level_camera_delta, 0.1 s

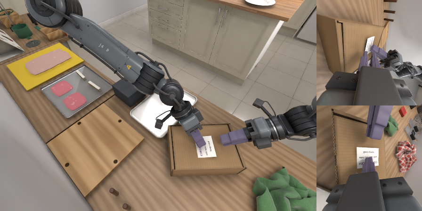R 140 489 217, 51 74 -44, 13 -57 -81, 0. L 216 466 214, -85 53 -2, -53 -85 -2, 12. Base. Camera 1446, -1 79 61, 100 1 0

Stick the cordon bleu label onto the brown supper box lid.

R504492501501500495501 L526478501500500500500 B500500500
